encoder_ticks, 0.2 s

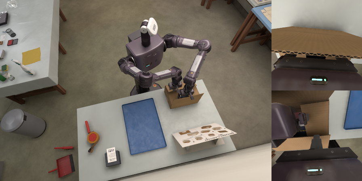R joints 114 -3 -112 98 -64 20 30, 389 79 186, 0 0 -100, -32 -95 0, 0. L joints 108 30 -122 100 -65 11 -40, 483 142 138, 0 0 -100, -32 -95 -1, 110. Torso joints 784. Base. Camera 830 -444 1492, -43 15 -89, 51 86 -10
3340,2012,776,3159,1320,2276,2388,0,3280,2384,655,3186,1312,2176,1588,110,784,0,0,2048

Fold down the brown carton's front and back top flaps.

3305,2006,745,3139,1342,2247,2372,0,3282,2386,655,3187,1310,2180,1587,110,784,0,0,2048
